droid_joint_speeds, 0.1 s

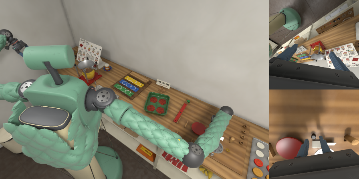R joints 108 118 -115 81 -97 79 -20, 253 -1041 62, 0 0 -100, -24 -97 0, 36. L joints 111 99 -90 110 116 -97 -56, 519 638 424, 12 -41 -91, 96 29 0, 110. Torso joints 761. Base. Camera -454 -516 1098, 70 13 -70, 17 -99 -1

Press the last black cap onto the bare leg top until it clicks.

[0.00, 0.00, -0.01, 0.02, 0.00, -0.01, 0.02, 0.67, 0.00, 0.00, 0.00, 0.00, 0.00, 0.00, 0.00, 0.00, 0.000, 0.000, 0.000, 0.00]
